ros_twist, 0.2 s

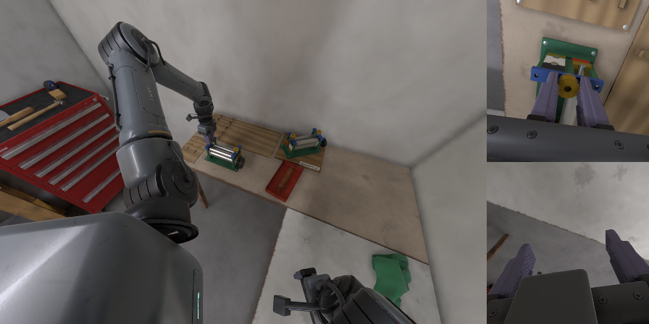R 319 24 243, 0 0 -100, 0 -100 0, 94. L 82 738 124, 0 0 -100, 52 85 0, 27. Base. Head 82 52. Camera 171 74 755, 9 61 -79, 99 -14 0

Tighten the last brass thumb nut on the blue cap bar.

right_twist: {linear: {x: 0.000, y: 0.000, z: 0.000}, angular: {x: 0.00, y: 0.00, z: 0.00}}
right_gripper: {position: 0.094}
left_twist: {linear: {x: -0.001, y: -0.003, z: -0.001}, angular: {x: 0.00, y: 0.00, z: -2.02}}
left_gripper: {position: 0.000}
cmd_vel: {linear: {x: 0.000, y: 0.000}, angular: {z: 0.00}}
head: {pan: 0.00, tilt: 0.00}
